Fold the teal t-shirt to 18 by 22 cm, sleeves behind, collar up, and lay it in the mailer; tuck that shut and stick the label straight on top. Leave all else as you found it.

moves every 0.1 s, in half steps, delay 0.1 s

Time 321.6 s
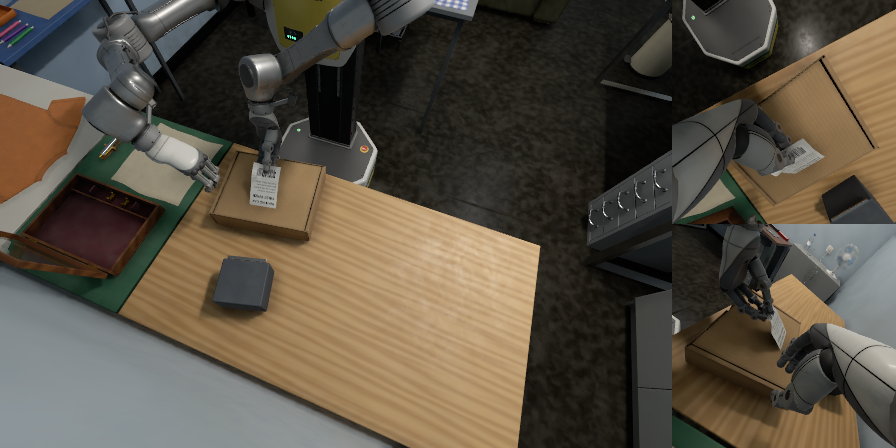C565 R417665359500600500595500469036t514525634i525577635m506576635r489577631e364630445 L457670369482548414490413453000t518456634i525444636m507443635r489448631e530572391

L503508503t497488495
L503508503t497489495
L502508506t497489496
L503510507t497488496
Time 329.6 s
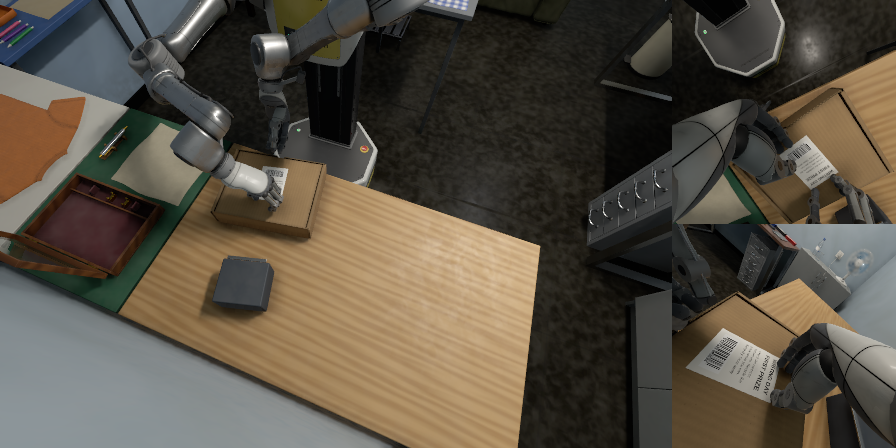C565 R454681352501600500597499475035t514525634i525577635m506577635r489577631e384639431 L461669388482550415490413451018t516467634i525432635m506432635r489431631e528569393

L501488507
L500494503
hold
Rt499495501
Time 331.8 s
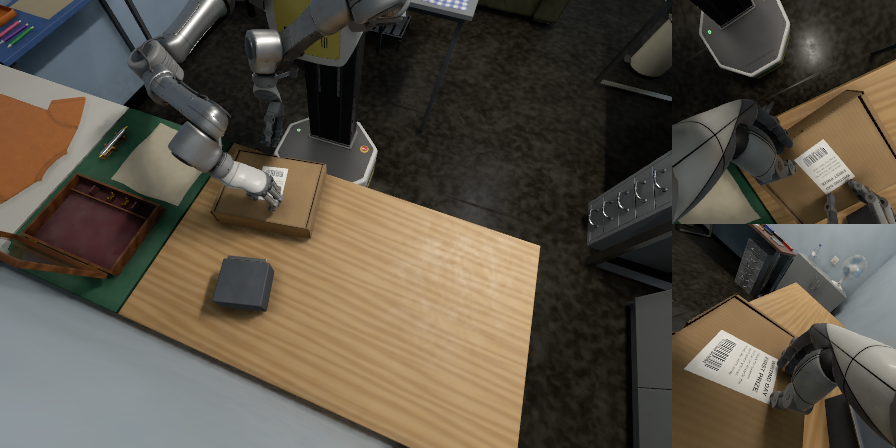C565 R454680352505600498597495475038t514522634i525577635m506577635r489577631e383640431 L456672395483550415490413451018t516467634i525432635m506432635r489431631e519570395

Rt500499500 L488528510
L489530509
Rt500500501 L492530506
Rt500501500 L493526501
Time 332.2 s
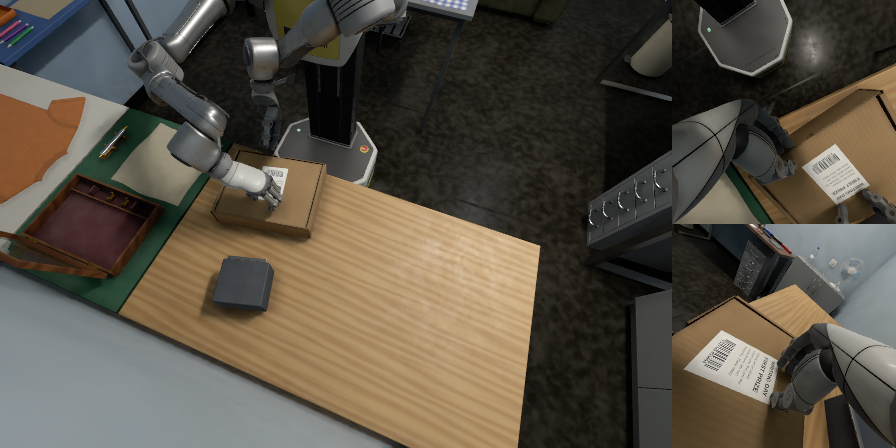C565 R454680352507600498597493475038t514522635i525577635m506577635r489577631e383640432 L453679397483550415490413451018t516467634i525432635m506432635r489431631e512576393

R500502503 L493522495
Rt500501500 L495518494
Rt500501500 L498510494
Rt500502500 L500504497
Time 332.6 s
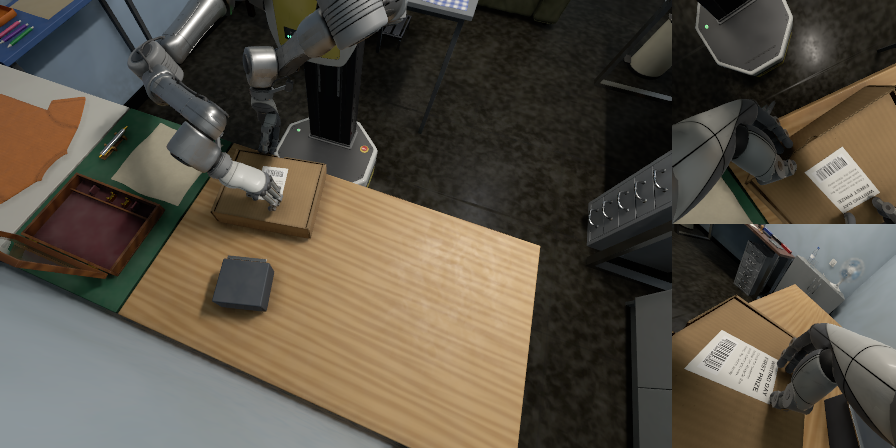C565 R454680352506600498597493475038t514523635i525577635m506577635r489577631e383640432 L452683395483550415490413451018t516467634i525432635m506432635r489431631e511580391

hold
R501502504
R499502506t500503499
R499502506
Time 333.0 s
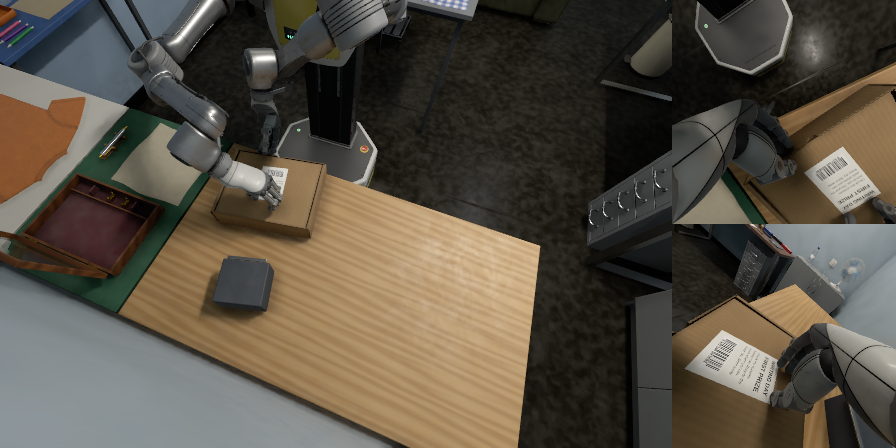C565 R454680353506600498597493475037t514524635i525577635m506577635r489577631e383640432 L452683395483550415490413451018t516467634i525432635m506432635r489431631e511580391

R499502506
R499500506
R499500506
R499500506
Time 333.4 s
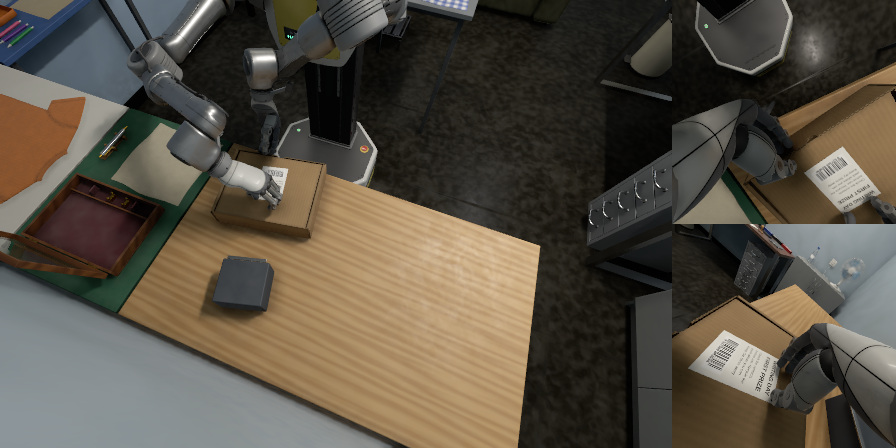C565 R454680353506600498597493475035t515526634i525577635m506577635r489577631e382641432 L452684395483550415490413451018t516467634i525432635m506432635r489431631e511580391

R499500506
R499500506t500499501
hold
Rt500498501
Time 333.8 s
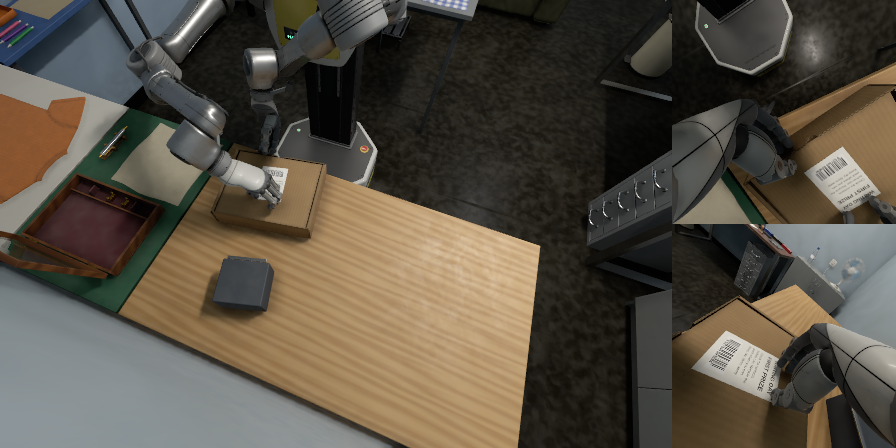C565 R454680354507600498597493475034t515527634i525577635m506577635r489577631e381641433 L452683395483550415490413451018t516467634i525432635m506432635r489431631e511580391

hold
Rt499497500
hold
R500500503t499496500 Lt500501500i500499500m500499500r500499500
L501498502502500499500
L503498500504502499500t500502500i500498500m500498500r500498500
L503498500506502501500
L506500501507500499500t500502500i500498500m500498500
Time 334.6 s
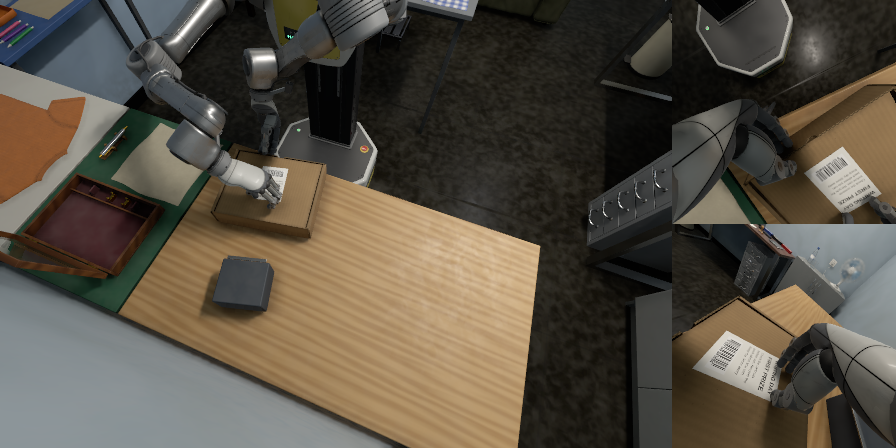C565 R453680354507600498597493475036t514525634i525577635m506577635r489577631e381641433 L452683395482551416489414450020t516468634i525431635m506431635r489430631e512580391

L506500501506500498500t500502500i500498500m500498500r500498500
Rt500498501 L503498500506500498500
L503498500507500499500t500502500i500498500m500498500r500497500
L503498500507500499500
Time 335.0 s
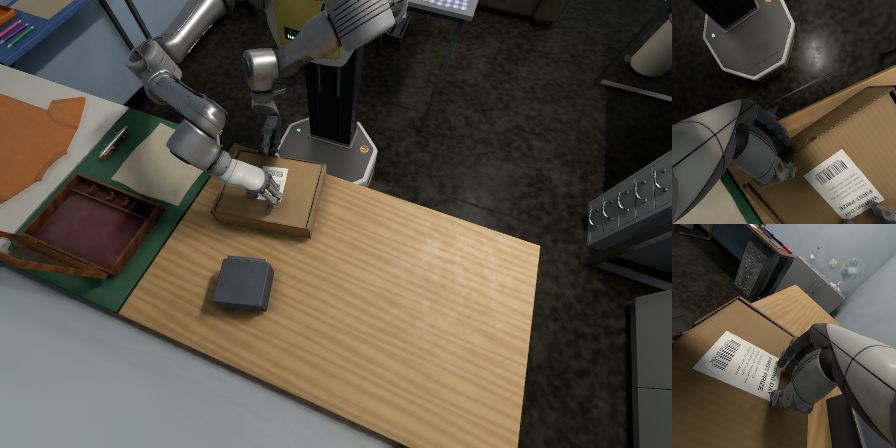C565 R453680354507600498597493475036t514525634i525577635m506577635r489577631e381641433 L453684395483556419488417445025t515470634i525429635m506428635r489428631e514579390

L504500499507500499500t499503500i500497500m500497500r500497500
L504500499509500498500t500502500i500498500m500498500r500499500
L503500497507500497500t499504500i500497500m500497500r500497500
L502498499506500498500t500502500i500499500m500499500r500499500
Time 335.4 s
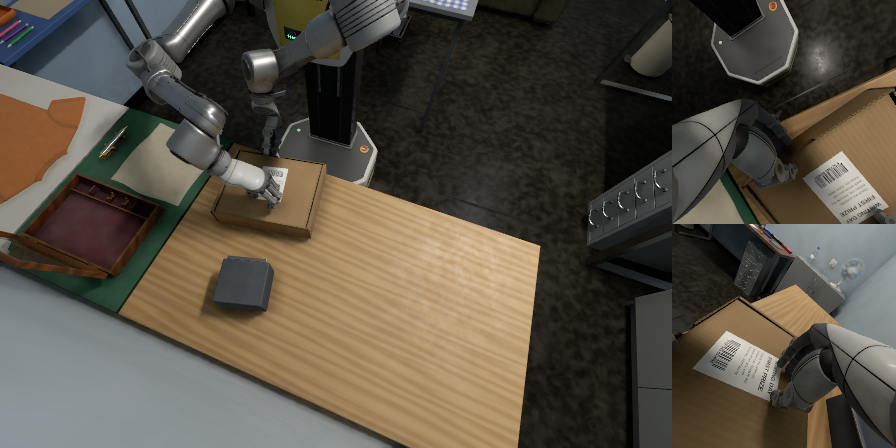C565 R453680354506600498597493475036t514525634i525577635m506577635r489577631e381641433 L454684395483561422487420441030t515473634i525426635m506426635r489425631e516579390

L502500499507500499500t499504500i500497500m500497500r500497500
L503500497509500498500t500501500i500498500m500498500r500499500
L505500496509500498500t499504500i500496500m500496500r500496500
Rt500497500 L503500495509500498500t500501500i500499500m500499500r500499500
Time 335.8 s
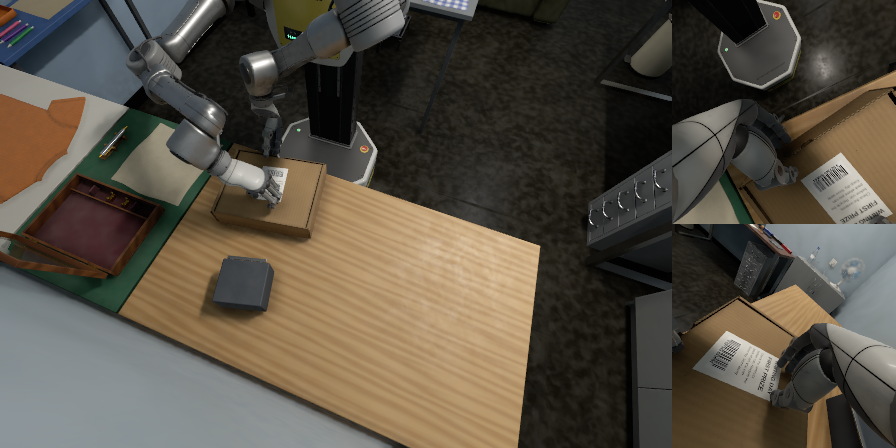C565 R453680354506600498597493475036t514525635i525577635m506577635r489577631e381641433 L454684394484565426486424436037t514476634i525423635m506423635r489422631e518579389

L503500495509500498500t499504500i500496500m500496500r500496500
L502500496509500498500t500501500i500499500m500499500r500499500
L502502496507498499500t499504500i500496500m500496500r500496500e504502499
L502502493507498499500t500501500i500499500m500499500r500499500
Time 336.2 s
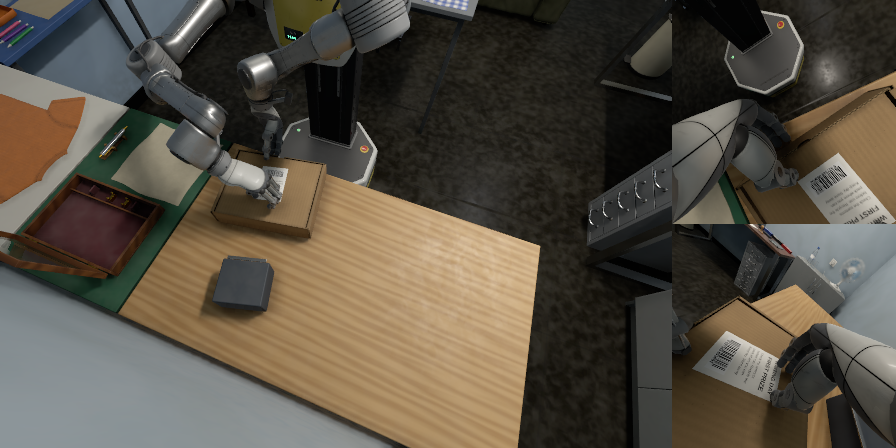C565 R453680354506600498597493475036t514524634i525577635m506577635r489577631e381641433 L455685393485570431485429431043t514479634i525419636m506419635r489419631e521579389

L502500493507500497500t499504500i500496500m500496500r500496500
L502502493507500497500t500501500i500499500m500499500r500499500
L502502493507500499500t499504500i500496500m500496500r500496500
L503502495507500499500t500501500i500499500m500499500r500499500
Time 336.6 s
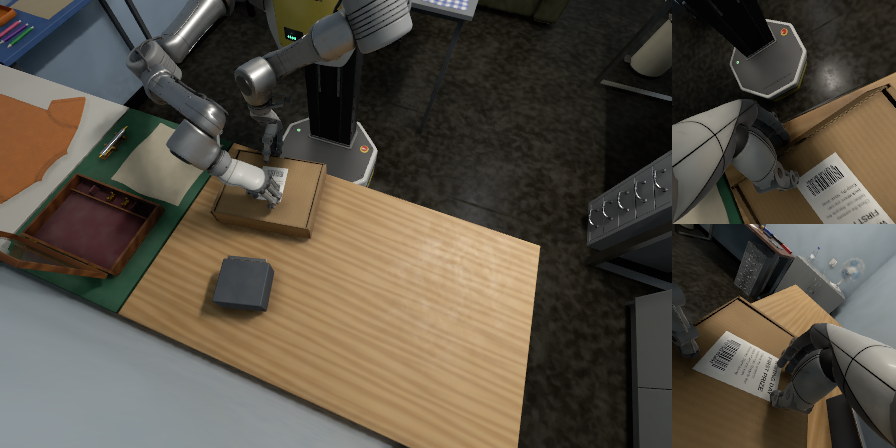C565 R453680354506600498597493475036t514524634i525577635m506577635r489577631e381641433 L455686392487574434484433427049t513482634i525416636m506416635r488416631e522580388

Rt500498500 L502500493507500499500t499504500i500496500m500496500r500496500
L501502494506500498500t500501500i500499500m500499500r500499500
L501502494506500498500t499504500i500496500m500496500r500496500
L501502494506500498500t500501500i500499500m500499500r500499500
